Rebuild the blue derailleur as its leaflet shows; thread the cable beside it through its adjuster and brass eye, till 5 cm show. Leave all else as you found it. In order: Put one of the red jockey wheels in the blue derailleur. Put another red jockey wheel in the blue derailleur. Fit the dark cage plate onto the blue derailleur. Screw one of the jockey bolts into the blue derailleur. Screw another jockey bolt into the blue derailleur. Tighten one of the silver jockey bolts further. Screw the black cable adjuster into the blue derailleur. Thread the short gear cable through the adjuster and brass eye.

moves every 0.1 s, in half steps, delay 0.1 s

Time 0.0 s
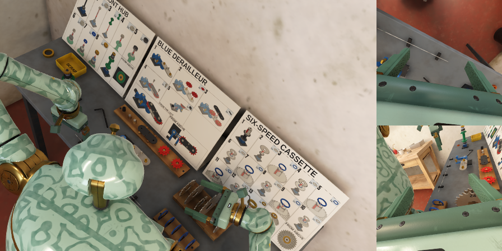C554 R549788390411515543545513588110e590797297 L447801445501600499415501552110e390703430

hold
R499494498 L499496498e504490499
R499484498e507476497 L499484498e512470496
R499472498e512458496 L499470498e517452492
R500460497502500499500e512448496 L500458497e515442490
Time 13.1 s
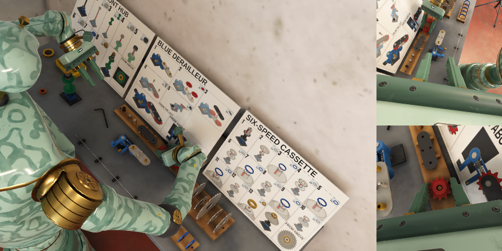C554 R527822453460571558582500557042e525761357 L466760472560567456441500419030e365746493

R483442498
R459446494
R436456490
R419474486501500502500
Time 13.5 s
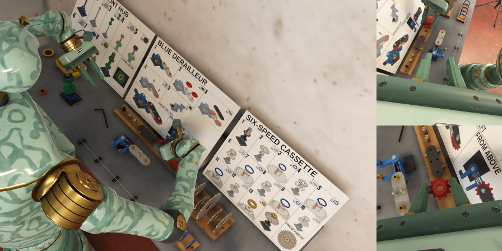C554 R524811452460571558582499557042e527759352 L466760472560567456441500419030e365746493

R413490485
R418500487
R430504490
R450514492
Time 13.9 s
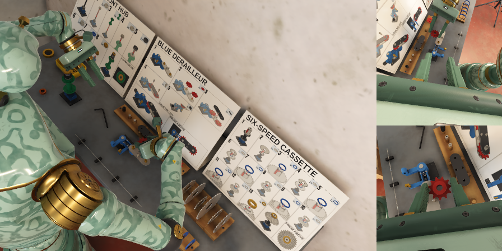C554 R505807449460571558582500557042e525762346 L466760472560567456441500419030e365746493

R472520494
R489514499
R497504500
hold
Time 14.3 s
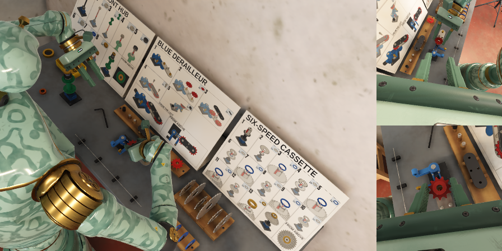C554 R498810448460571558582500557042e523765345 L466760472560567456441500419030e365746493

hold
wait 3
R500504497
R500506497
R499506498
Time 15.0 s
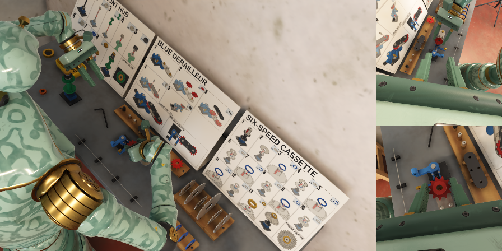C554 R498811448460571558582500557042e523765345 L466760472560567456441500419030e365746493

R500504500
R500506500
R500506500
hold
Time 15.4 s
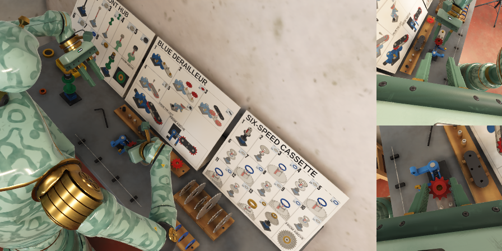C554 R498812448460571558582500557042e522765345 L466760472560567456441500419030e365746493

hold
hold
R499504498
R499506498
R500506500
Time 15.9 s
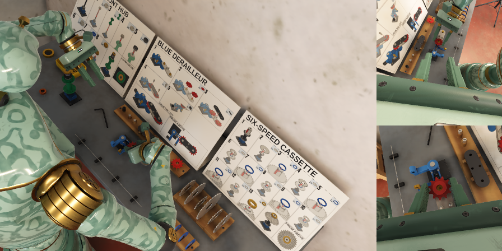C554 R498813448460571558582500557042e522765345 L466760472560567456441500419030e365746493

R500504500500500500510
R500502500500500500508
hold
hold
hold
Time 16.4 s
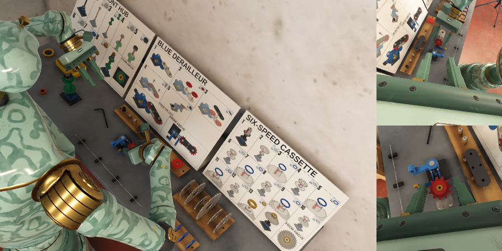C554 R498814448460571558582500557052e521766345 L466760472560567456441500419030e365746493

hold
hold
hold
R499486498
R503472497500500500506
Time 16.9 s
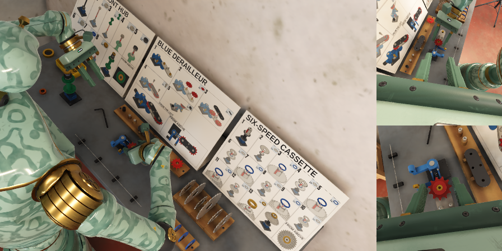C554 R498814448460571558582500557050e521765345 L466760472560567456441500419030e365746493

R525464493499502498500
R548466487495504497500
R576480480492508496500
R594494476491510495500
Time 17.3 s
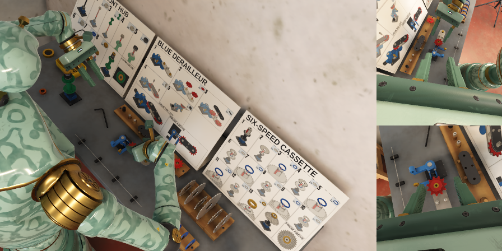C554 R502808447461572558583500556056e525762343 L466760472560567456441500419030e365746493

R604502473489512493500
R604504470487512493500e521476488
R603504471487512493500
R594506473489510493500
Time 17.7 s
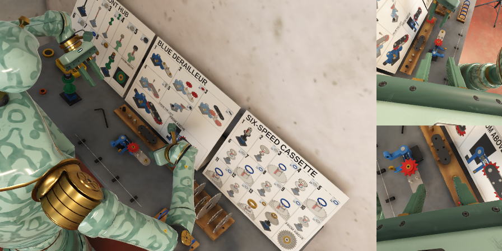C554 R522807442469577555587500550056e531756340 L466760472560567456441500419030e365746493

R573516480493508495500
R546526486495506497500
R521520494
hold
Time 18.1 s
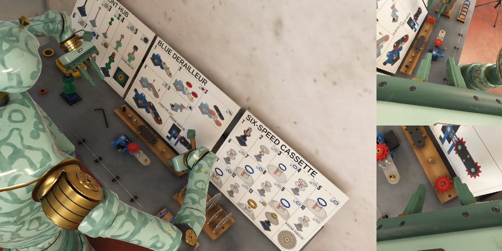C554 R540811436475582551590500543056e533753341 L466760472560567456441500419030e365746493

hold
hold
R495524507500512500500
R491548515499520498500
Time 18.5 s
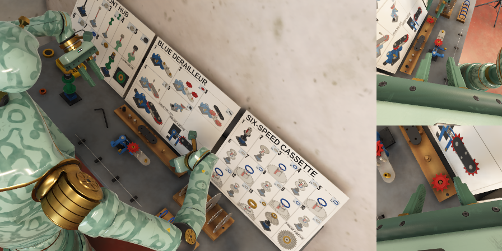C554 R541812436477583551591500542056e533753341 L466760472560567456441500419030e365746493

R490550516499518498500
R493540513500510500500
R496522508500504500500
R498508501
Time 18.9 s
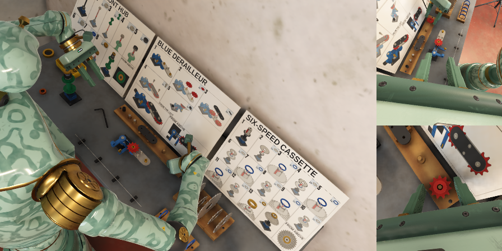C554 R539822439482583553595500532056e529758344 L466760472560567456441500419030e365746493

hold
R499500498500500500460
R499498498500500500460
R500498500500500500460
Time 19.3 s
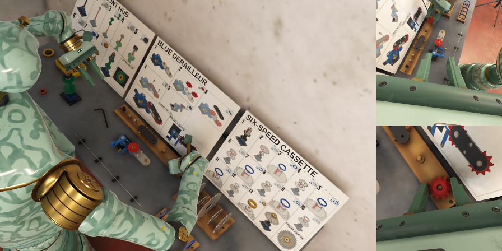C554 R539822439482583553595500532044e529759344 L466760472560567456441500419030e365746493

R500500500500500500490
R500500500500500500490
R499498498500500500490
hold
R500500500
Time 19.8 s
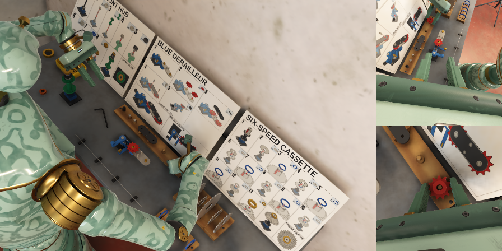C554 R539822439482583553595500532043e529759344 L466760472560567456441500419030e365746493

hold
hold
hold
R499484498
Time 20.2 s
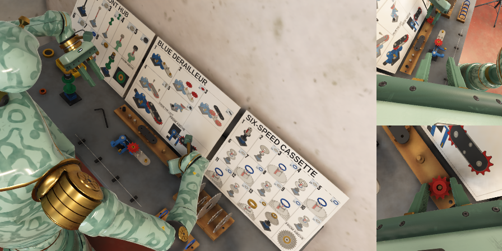C554 R539822439482583553595500532043e529759344 L466760472560567456441500419030e365746493

R497470500
R494454499
R485444497500496500500
R459444494500488500500
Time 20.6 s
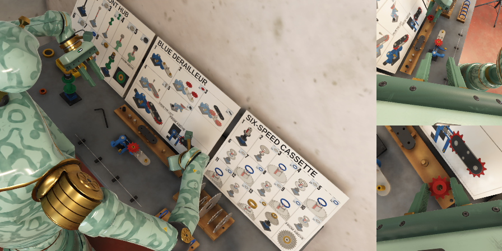C554 R539817439482583553595500532043e530757343 L466760472560567456441500419030e365746493

R433456490501480502500
R416474488501476502500
R412490486501474502500
R416502488500476500500
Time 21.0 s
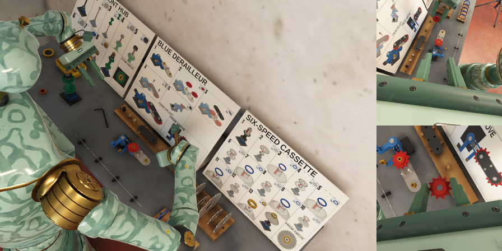C554 R524807437475583550589499545043e532754339 L466760472560567456441500419030e365746493

R427506489500480500500e487514500
R450514492500486503500
R471518495500492503500
R487514497
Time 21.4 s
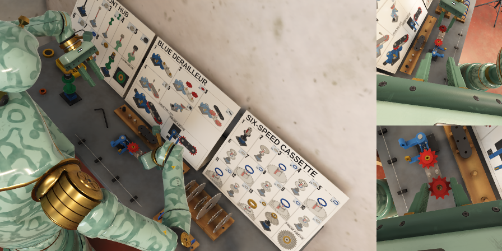C554 R512809436469583547583500556043e530757339 L466760472560567456441500419030e365746493

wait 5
R500500500
hold
hold
R502502499
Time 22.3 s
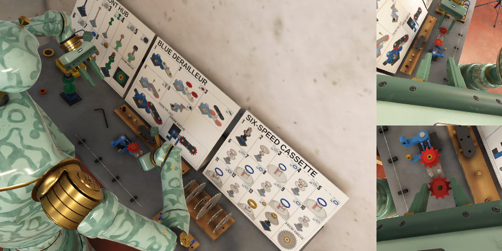C554 R510811435468583546582500557043e530757339 L466760472560567456441500419030e365746493

R503504497
R500506497
hold
R500506500
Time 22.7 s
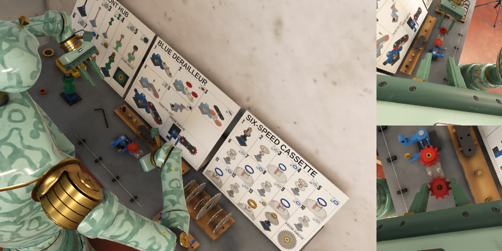C554 R510812435468583546582500557043e529758339 L466760472560567456441500419030e365746493

R500506500
hold
hold
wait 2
R500504500
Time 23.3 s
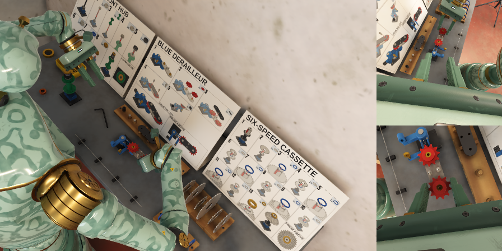C554 R510813435468583546582500557043e529758339 L466760472560567456441500419030e365746493

R500506500
R499506498
R499504498500500500510
R499502498500500500508
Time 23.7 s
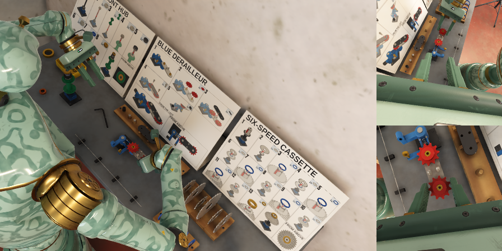C554 R510814435468583546582500557045e529758339 L466760472560567456441500419030e365746493

hold
hold
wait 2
R500486500
R501472504502498499492
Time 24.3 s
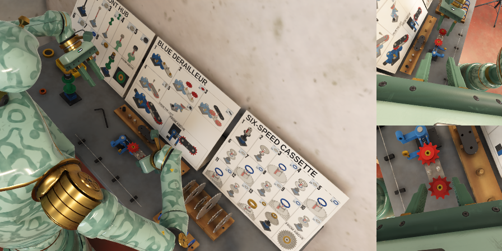C554 R510814435468583546582500557051e529758339 L466760472560567456441500419030e365746493

R501464527503496500500
R503464554505494503500
R502476583508492507500
R505490602509488508500
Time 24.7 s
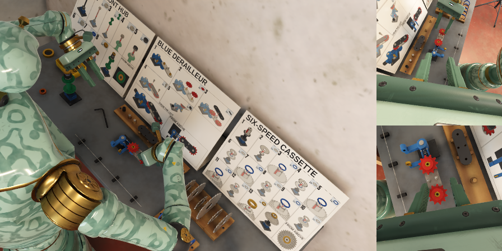C554 R511808441466581547581500559043e530757344 L466760472560567456441500419030e365746493

R504500607509488508500
R503508600509490505500
R502526570508492504500
R502538537
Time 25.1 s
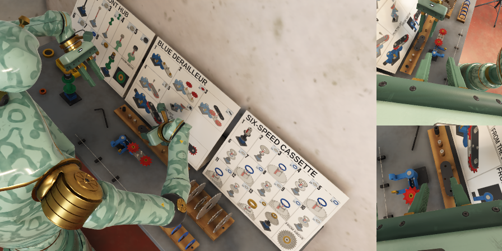C554 R512807462457576549576501565043e527756365 L466760472560567456441500419030e365746493

R501528514
hold
R500502500
hold
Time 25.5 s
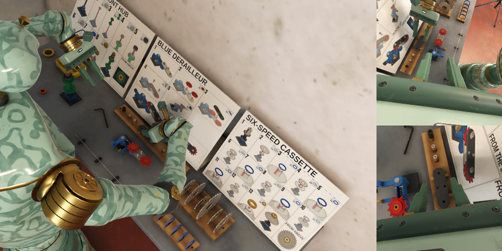C554 R512813468455574550574500567043e523757371 L466760472560567456441500419030e365746493

R500504500
R497520503
R494538505
R492542506
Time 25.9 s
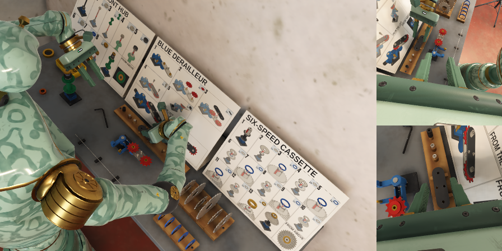C554 R512815468456575550575500567043e522757372 L466760472560567456441500419030e365746493

R492534506
R494520502
hold
hold
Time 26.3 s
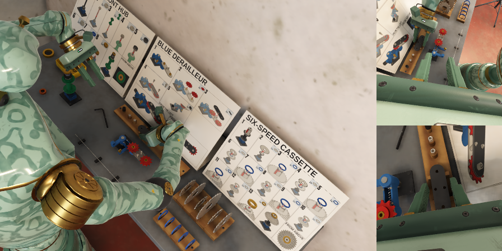C554 R510822469456574550575500567043e518759375 L466760472560567456441500419030e365746493

R502498499500500500460
R502498499500500500460
R500498500500500500470
hold
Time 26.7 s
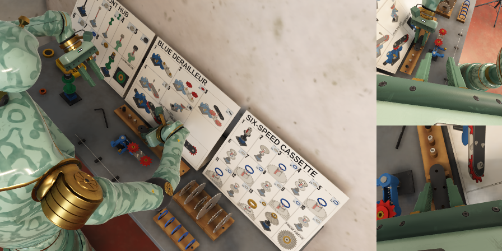C554 R510822469456574550575500567029e518759375 L466760472560567456441500419030e365746493

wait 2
R500492500
R500480497
R499458486
R493440469e530500451
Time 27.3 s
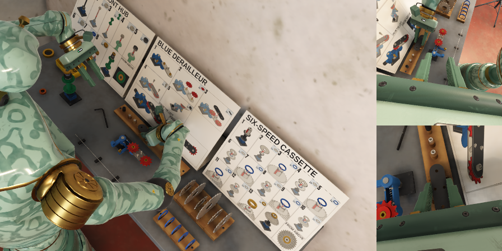C554 R510820469456575550575500567029e519759375 L466760472560567456441500419030e365746493

R486440442501498502500
R479454417
R478474405
R477492408500496503500
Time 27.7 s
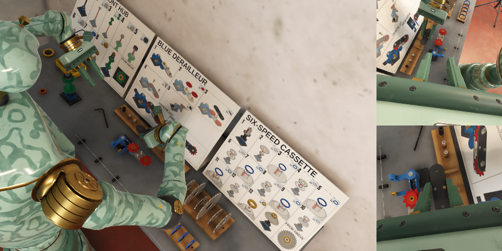C554 R508809458456575550574499567029e526759359 L466760472560567456441500419030e365746493

R482508430
R488516453
R494512477
hold
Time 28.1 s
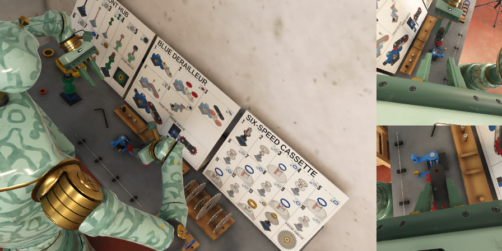C554 R504809443455574549573499568029e528760344 L466760472560567456441500419030e364746493

R500500500
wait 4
R500502500
R500504500
R499504498
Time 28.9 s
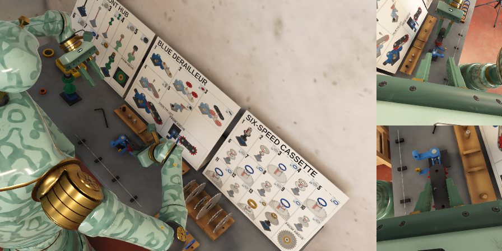C554 R504810442455574549573500568029e528760344 L466760472560567456441500419030e365746493

R499504498
R499504498
R500504500
hold
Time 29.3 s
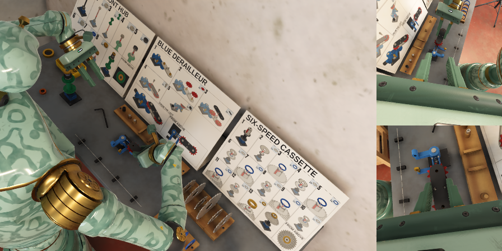C554 R504811442455574549573500568029e527760344 L466760472560567456441500419030e365746493

hold
R499500498
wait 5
R500502500
R500502500500500500510
hold
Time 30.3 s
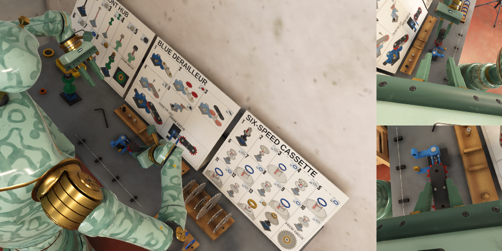C554 R504812442455574549573500568029e527760344 L466760472560567456441500419030e365746493

hold
hold
R499486498 L514522502513518503484
R500470497 L529546505525538506500
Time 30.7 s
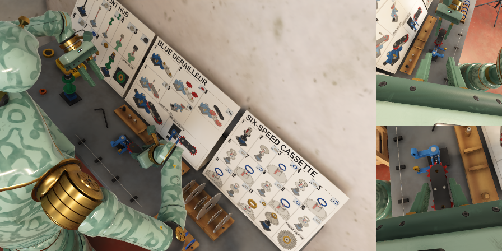C554 R504812442455574549573500568039e527760344 L467761472559567456440501420030e365746493

R507454492 L539558507532550508500
R515444483501502502500 L542562507536552510500e595516503
R524446460501506502500 L542564510538554508500e596514498
R535454438503510503500 L542564510538554508500e593510494
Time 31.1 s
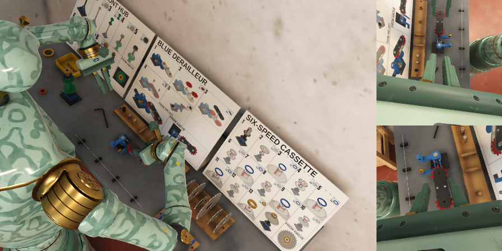C554 R505803440455574549574500568039e530757341 L474772473542579455418511444014e382749494

R544464426503510503500 L542564510538554508500e589506490
R549468424503510503500 L543564512538554508500e587504484
R549470424503512503500 L543564515538552508500e584504476
R548470423503512503500 L543562515538552508500e581506470
